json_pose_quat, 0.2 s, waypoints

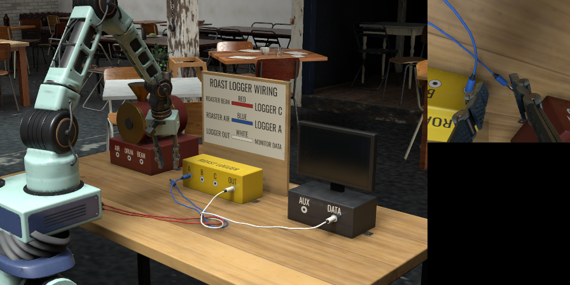R 544 136 100, 27 18 -95, -56 83 -1, 36. Base. Camera -808 -1355 680, 70 67 -25, 69 -73 -1
{"arm": {"position": [0.544, 0.136, 0.100], "rotation": [0.159, -0.291, 0.942, 0.045], "gripper": 0.036}, "base": [0.000, 0.000, 0.000]}

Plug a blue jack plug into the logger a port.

{"arm": {"position": [0.562, 0.147, 0.097], "rotation": [0.155, -0.396, 0.902, 0.067]}}
